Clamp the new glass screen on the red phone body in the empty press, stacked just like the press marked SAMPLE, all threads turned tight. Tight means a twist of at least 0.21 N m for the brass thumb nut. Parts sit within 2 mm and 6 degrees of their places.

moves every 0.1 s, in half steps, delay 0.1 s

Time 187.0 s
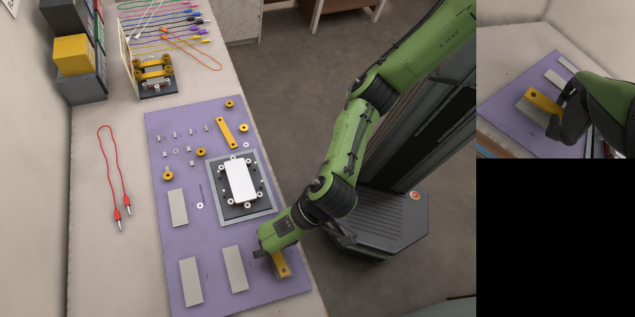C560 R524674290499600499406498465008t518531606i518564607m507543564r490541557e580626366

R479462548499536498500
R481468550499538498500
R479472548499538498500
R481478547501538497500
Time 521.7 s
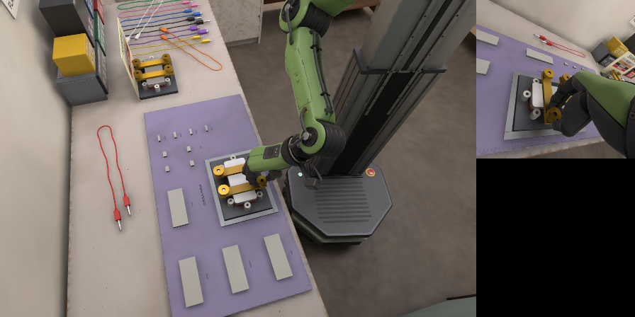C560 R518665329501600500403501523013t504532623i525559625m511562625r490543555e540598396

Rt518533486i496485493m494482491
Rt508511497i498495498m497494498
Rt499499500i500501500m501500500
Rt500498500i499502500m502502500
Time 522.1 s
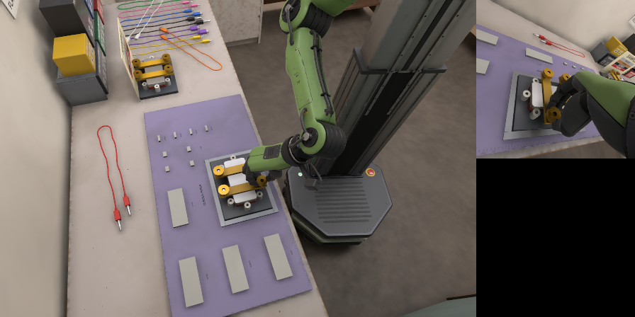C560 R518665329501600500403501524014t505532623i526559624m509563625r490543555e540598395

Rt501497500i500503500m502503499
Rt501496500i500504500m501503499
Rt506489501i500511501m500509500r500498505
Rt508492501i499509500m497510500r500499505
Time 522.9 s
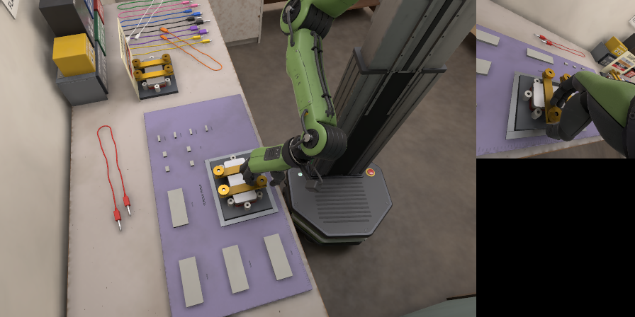C560 R518665329501600500403501524038t513520624i524572625m508575625r490541562e540598395

hold
Rt501500500
hold
R500500500500496500500
R499498503500478500500
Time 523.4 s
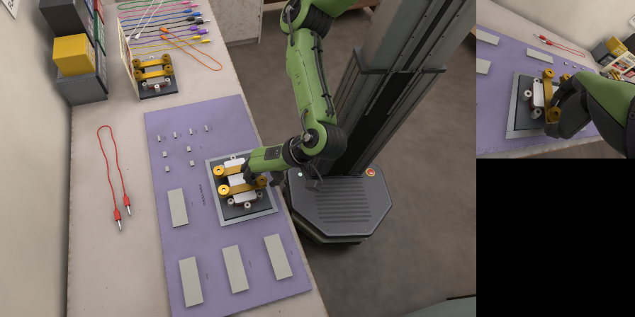C560 R518665329501600500403501524036t515521625i524572625m507573626r490540566e540598395

R501496504499460498500
R501494504499450498500
R501494502499446498500
R502496499500446500500
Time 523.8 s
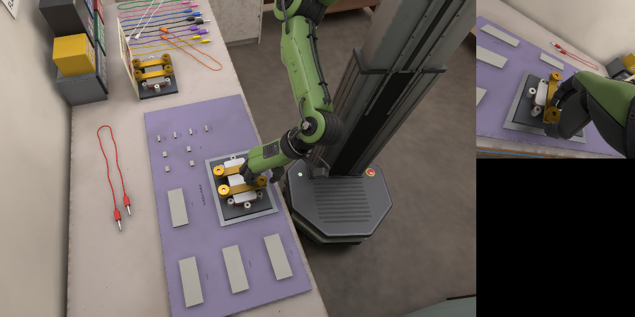C560 R518664330502600500400502496036t515521625i524572625m507573626r490540566e536594401

R502500499500446500500
R503504501500448500500
R501504502498448501500
R501504502498446501500
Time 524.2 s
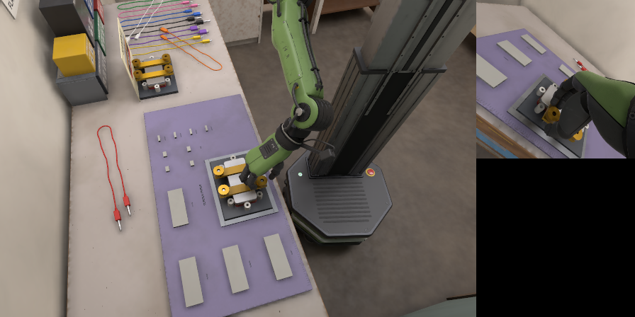C560 R518664329502600501409502458036t515521625i524572625m507573626r490540566e530587407

R501504502498450501500
R502504499498468501500
hold
hold
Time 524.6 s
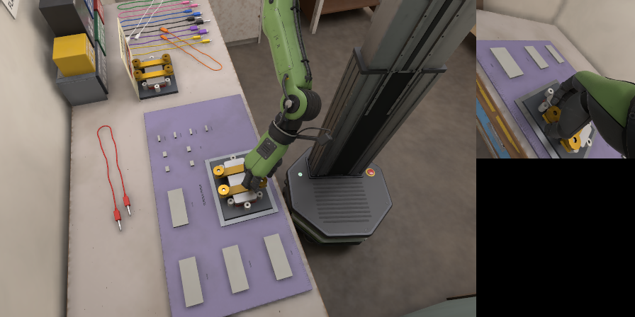C560 R518665329501600501425501434036t515521625i524572625m507573626r490540566e526580410

R501500502
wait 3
Rm500500499
hold
R500500500
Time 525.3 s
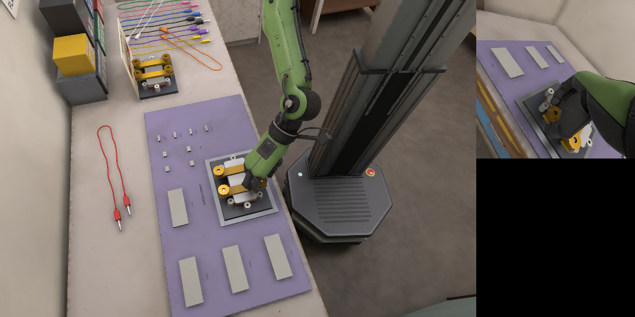C560 R518665330501600501425501434036t515521625i524572625m507572625r490540566e526580410

Rt500506500i500496500m500496500
R500500500m500496501
Ri500496500
Rt500505500i500496500m500496500
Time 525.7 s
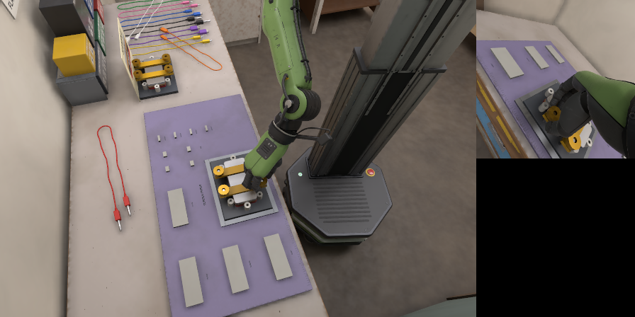C560 R518665330501600501425501434028t515526625i524569625m507569625r490540566e526580410

R500500500t500505500i500496500m500495500
Rt500505500i500495500m500495500
Rt500499500i500495500m500498500
Rt501509497i500497499m500496498
Rt503526490i498490496m499489495r500501498
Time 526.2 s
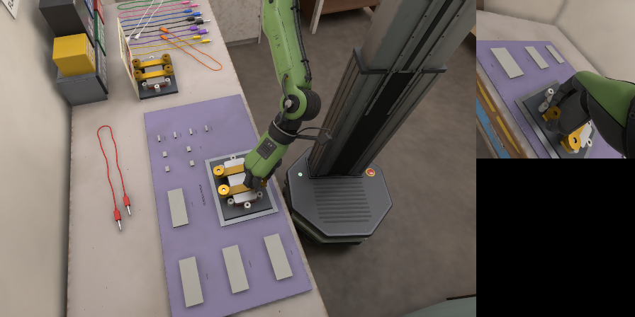C560 R518665329501600501425501434022t515528625i524564626m507565626r490540566e526580410

Rt505540481i497483493m499482491r500500497
Rt505543478i497480492m499480490r500500497
Rr500500497
Rr500500497
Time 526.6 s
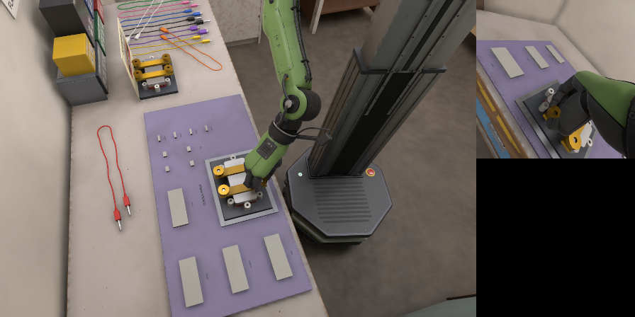C560 R518665330501600501425501434018t516531624i524563625m507564625r490540563e526580410

hold
Rr500501497
R500500500500514500500
R499500498502540499500
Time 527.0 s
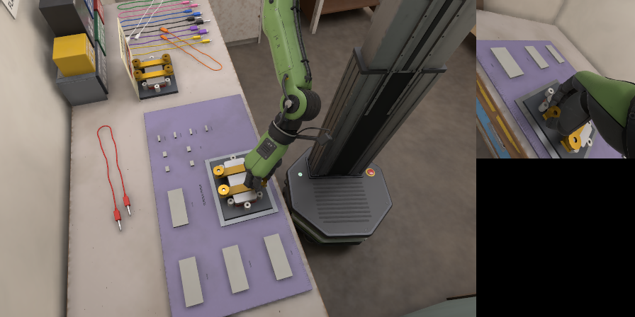C560 R518665330501600501424501435017t516531624i524563625m508564625r490541559e526580410

R501498497502560499500r500501498
R499498498502566499500
R497500499502566499500
R498500501500568500500t513541478i496485493m496477489r500501499
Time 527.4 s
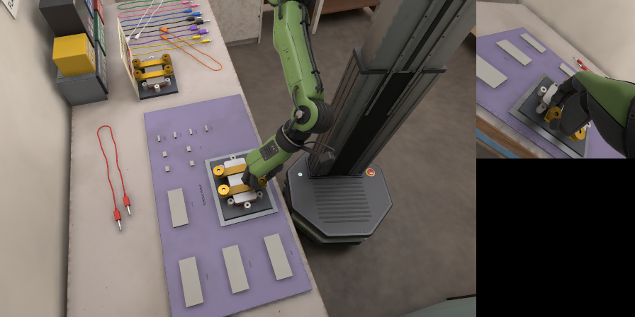C560 R518665329503600501405503470016t508531623i524560624m509566625r490542557e531588406

R497500502501568502500
R498500504501568502500t519541479i497486494r500501499
R499498506502556503500t521541479m504480491
Rt524540479
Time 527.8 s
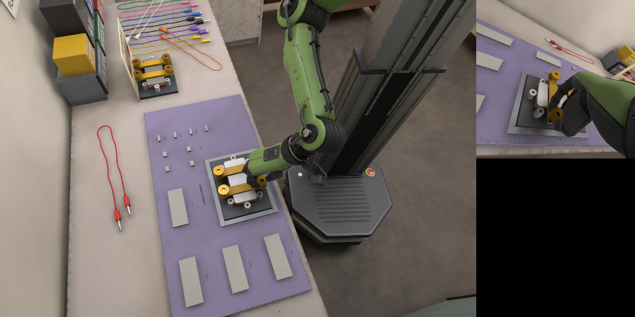C560 R518665328502600499401502516012t502533622i525557623m499563624r490543556e538596398

R501498504501510502500
Rt524540479i495486494m503478489
hold
R498500501500502500500t524540478i493484492m501477488
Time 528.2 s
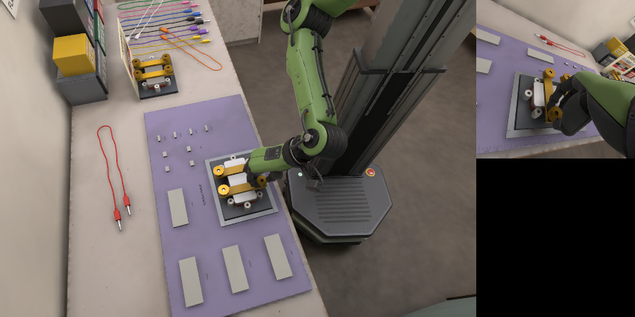C560 R518665329501600500403501523013t505534622i527559624m506565625r490543556e540598395

hold
R500500500500500500500
Rt522541476i497479491m495480489
hold
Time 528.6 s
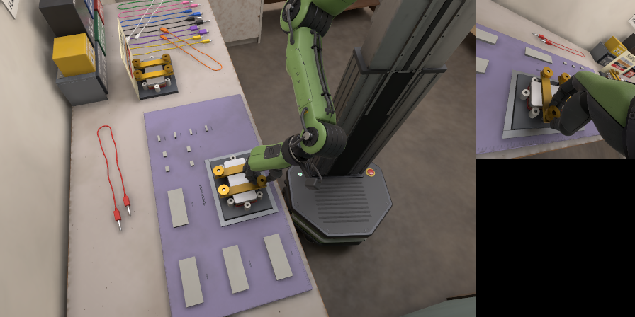C560 R518665330501600501403501524015t509532623i523563625m510563624r490543556e540598396

hold
hold
Ri494478490m494479489
Rt517539480i494479491m494480489
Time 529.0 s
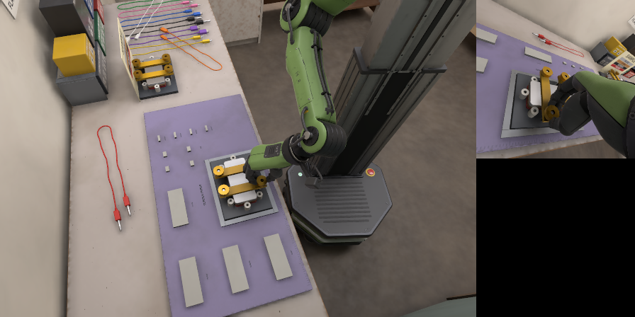C560 R518665331501600501403501524015t511532624i526563625m511562624r490543556e540598396

Rt509519494i497491497m498492497
Rt500499500i501499500m505506502
Rt499498500i501500500m503508503
Rt499497500i500502500m503508502
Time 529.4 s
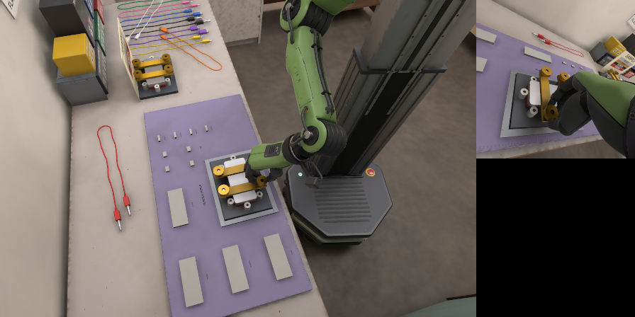C560 R518665331501600501403501524016t511531624i527564625m508559623r490543556e540598396

Rt500497500i500503500m503508502
Rt502489500i500510500m501511500r500499503
Rt504490500i499512500m498510500r500499505
Rt504493500i498512500m497505500r500499505
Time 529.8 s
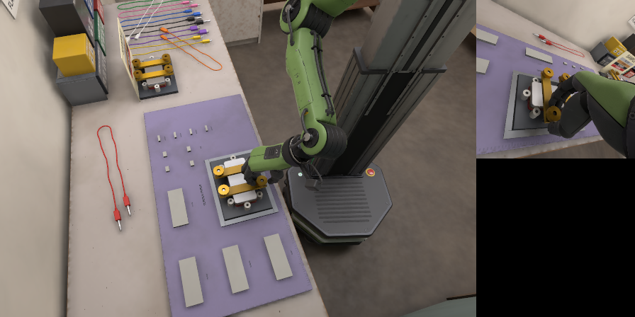C560 R518665329501600501403501524032t511523624i527570625m511571625r490543557e540598395

Rt503499500i497508500m496500501r500499505
Rt501502500i497503500r500499505
Rr500498504
Ri498499501r500499503
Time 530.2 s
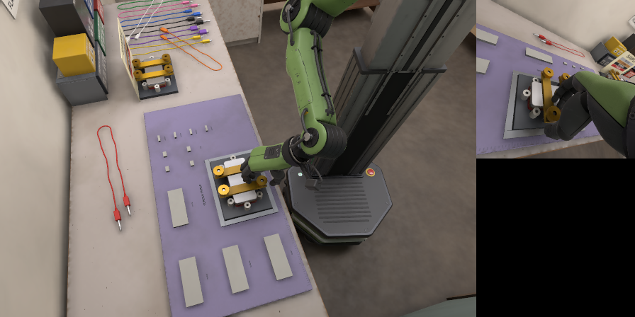C560 R518665330501600501403501524041t515520624i523579625m507573625r490541564e540598395

Ri499498501
hold
Ri500497500
R500500500499486498500
R502498499499464498500i501497500
R502496496499450498500i501497500
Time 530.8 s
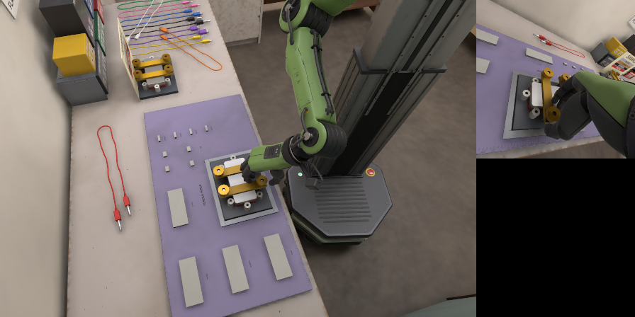C560 R518665330501600500402501521039t515521624i522577626m507573625r490540566e539597396

R503494498499446498500i501497500
R502496499499446498500i501497500
R503498501500446500500
R502502499500448500500
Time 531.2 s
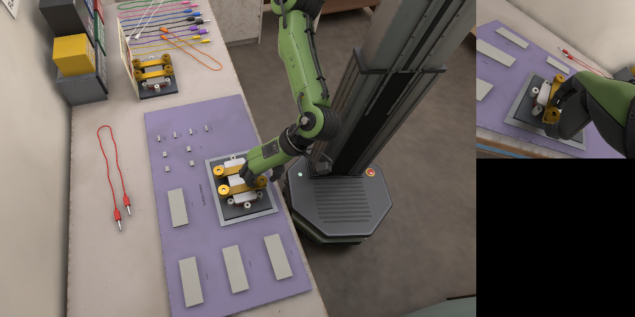C560 R518664329502600501401502484037t515521624i523573626m507573625r490540566e534591404

R500504500498448501500
R501506502498448501500
R501504502498448501500
R501504502498462501500
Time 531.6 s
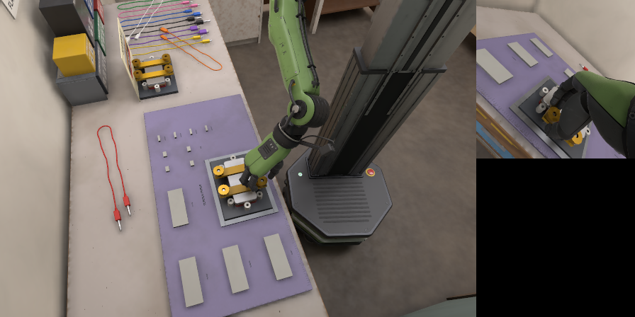C560 R518665329501600501415502448036t515521624i524572626m507573625r490540566e528584409

hold
R502500499500496500500
hold
hold
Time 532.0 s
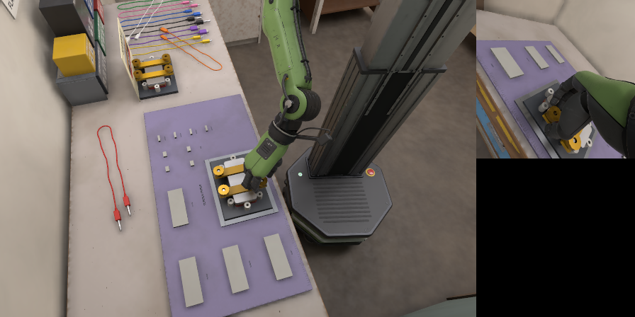C560 R518665329500600501425501434036t515521624i524572626m507572625r490540566e526580410

hold
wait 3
R499500503
Rm499500500
hold
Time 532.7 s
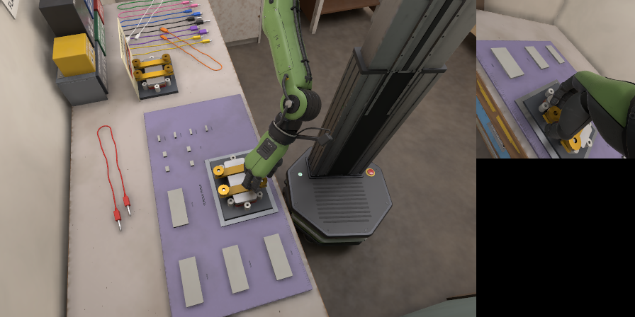C560 R518665330501600501425501434036t515521624i524572626m507573625r490540566e526580410

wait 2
Rm501500500
Rt500503501i500494500m501496500
Rt500504501m501495500
Rt500504500i500493500m500495500
Rt500506500i500493500m500495500
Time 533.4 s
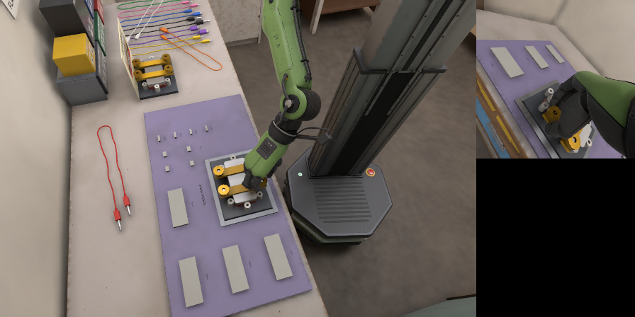C560 R518665330501600501425501434030t515523625i524568626m507569625r490540566e526580410

Rt500506500i500493500m500495500
R500500500t500505500i500499499m500495500
Rt500502500i499496499m500499500
Rt502518494i498488496m499492496r500500498
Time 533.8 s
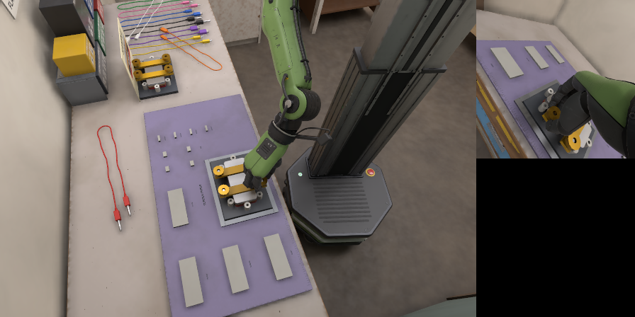C560 R518665330501600501425501434022t515527625i524565626m507565626r490540566e526580410

Rt504533486i497480493m499485493r500500497
Rt505537482i496478491m499482491
Rt504531487i496481493m499486494r500500497
Rr500500497
Rt506532486i497479492m499485493
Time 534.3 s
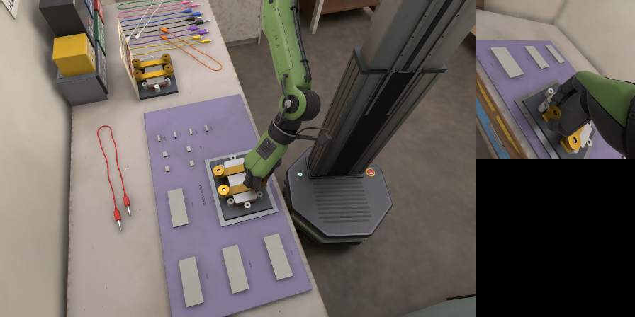C560 R518665330501600501425501434018t513530624i524563626m506563625r490541562e526580410

Rt507536483i497477491m500483492r500500497
Rt507535484i496478492m500484493
R502500499500504500500t506531487i495481493m500487494r500501497
R502500499501526497500t506535484i494479492m499485493
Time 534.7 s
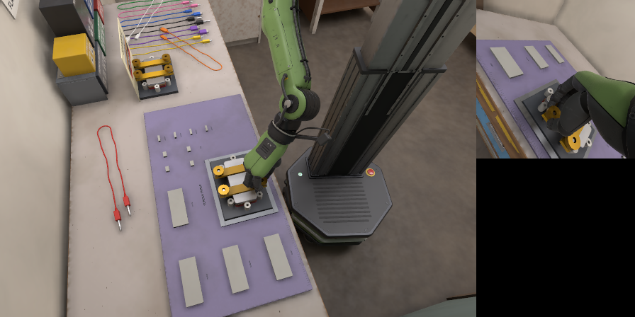C560 R518665330501600501425501434017t514530624i525563626m507563625r490541559e526580410

R502500499501552497500t506533486i496480493m499486494r500501498
R502500499502566499500t508537483i496478491m498483492r500501498
R500500500502568499500t512540480i495477490m498480490
R498500501502568499500t513542478m499478489r500501499
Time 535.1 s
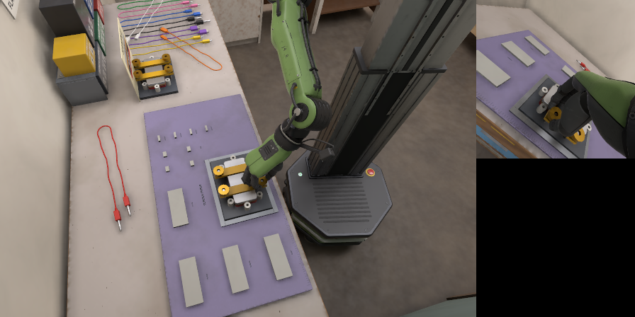C560 R518665329502600500406502465017t511530624i525559625m506565625r490542556e530587407

R498500504503568501500
R497500507503568501500t515542478i498481491r500501500
R498502508502564503500t518542478m494477489
R501500509502542503500t521542478i497484493m493476488
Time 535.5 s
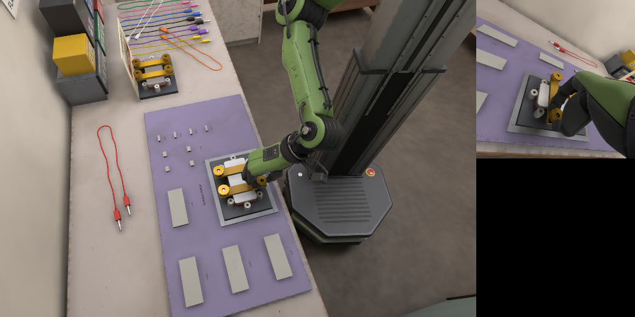C560 R518665328502600499401502511013t504531623i525555624m512565625r490543556e537595399

R501500509501518502500t523542478i495487494m493474487
hold
R501502509t525542477
Rt525542476i495484492m500477488
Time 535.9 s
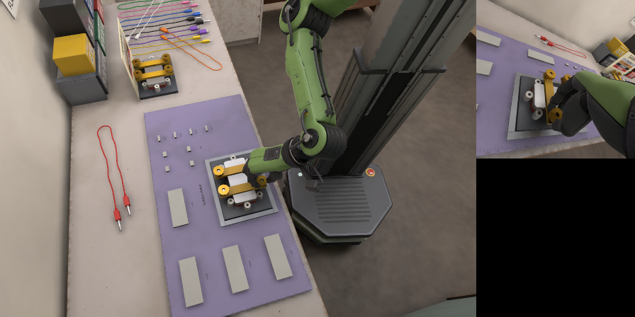C560 R518665328501600499403501523013t505532623i525556624m505564625r490543556e539598395

hold
hold
R499500503500500500500t523542477i496481491m503479489
hold
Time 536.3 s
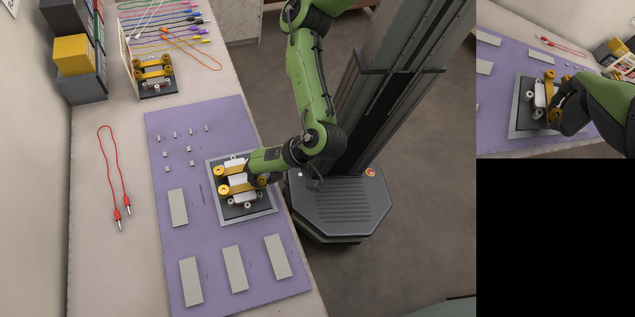C560 R518665328501600499403502523014t507532623i524558625m501564625r490543556e539598395

hold
hold
Ri494480490m501478488
R500500500500500500500
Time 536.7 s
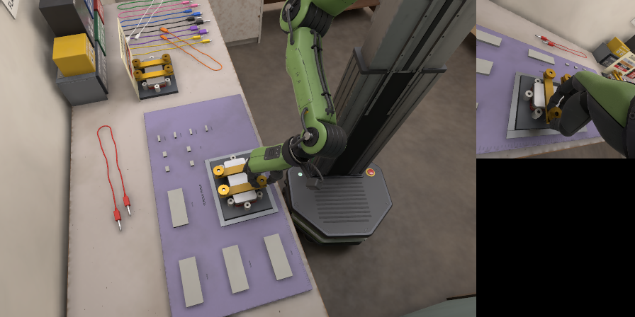C560 R518665328501600499403502522014t509531623i526557625m504564625r490543556e539598396

hold
Ri499479491
Rt494515491i501481492m502480491
Rt490503500
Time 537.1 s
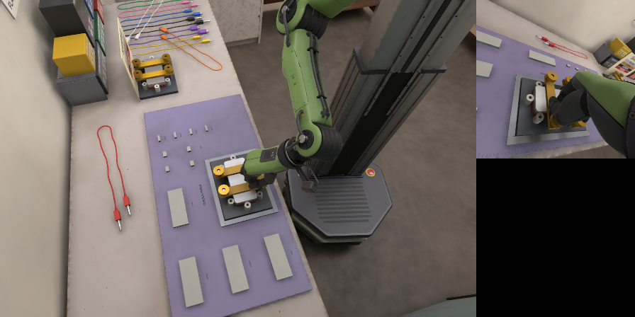C560 R516666328502600499403502522000t532563609i520551622m504558622r490543556e539597395

Rt489504499m500483492
Rt487507498i494486493m497481491
Rt487507497i493486492m497480490
Rt488507497
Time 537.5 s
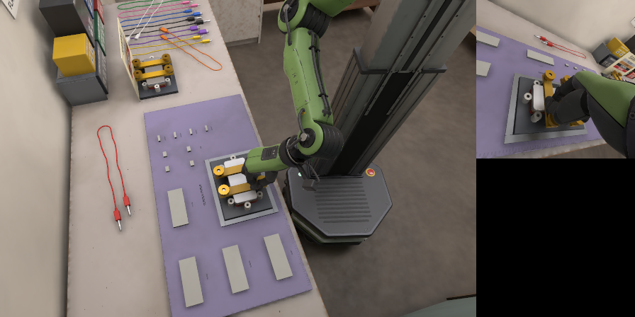C560 R516665329501600499403501523000t539559612i527549622m506558624r490543556e539597395

Rt485499502i493496495m499489494r500499502
Rt481477511i495512500m500504499r500497506
Rt482462514i496525502m500514501r500498506
Rt487460513i500526502m500513501r500499506
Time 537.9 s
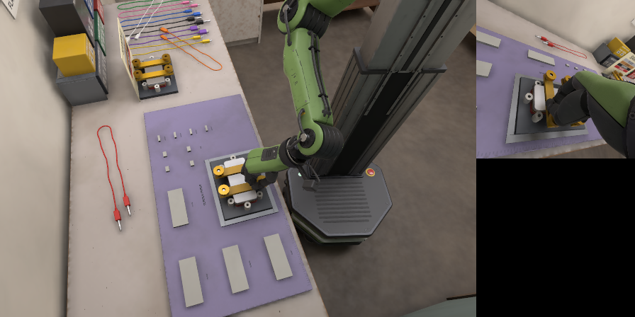C560 R517665328501600499403502523000t530553616i522556622m506563624r490541559e539597395

Rt491471506i500521502m501510501r500499505
R499500503t493488501i500507501m500504501
R496502501t495498499i500498500m500501500
Rt497502499i501495500m500498500r500500501
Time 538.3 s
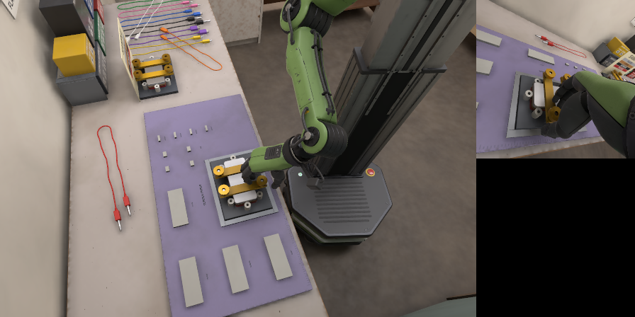C560 R518665329501600499403502522045t517516626i522579624m506574626r490540565e540598396

Rt499503499
Ri501498501
Rt500502500
hold
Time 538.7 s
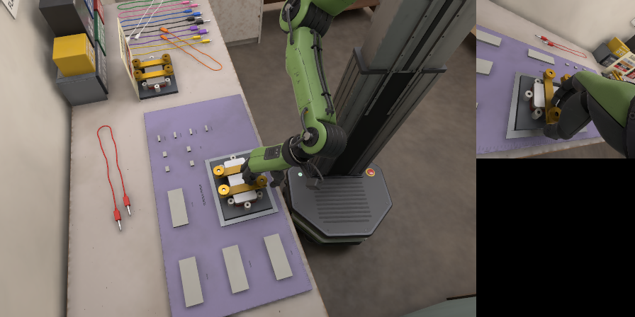C560 R518665329501600499403502522039t516519625i523574625m506573625r490540566e539597396

R501500497i500499500
hold
R503498501502492499500t499501500i500499500
R502498506502474499500
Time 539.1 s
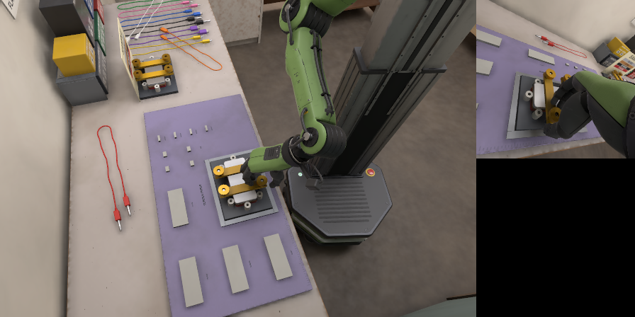C560 R518665328502600499402502522038t516520625i523573625m506573625r490540566e539598396

R500496507502458499500
R499496506500448500500
R501496502500446500500
R503498501500446500500
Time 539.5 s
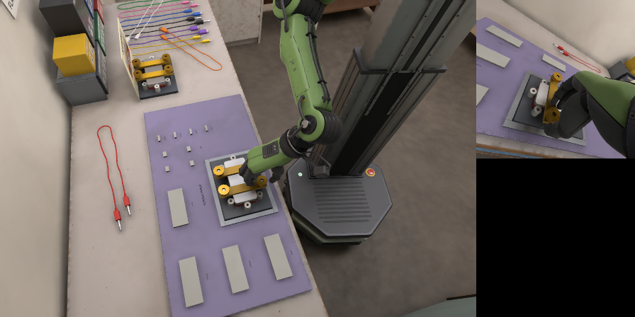C560 R518664330502600501400502491036t515521625i523573625m506573625r490540566e536593401

R502500499498448501500
R500502500498448501500
R501504502498446501500
R501506502498446501500
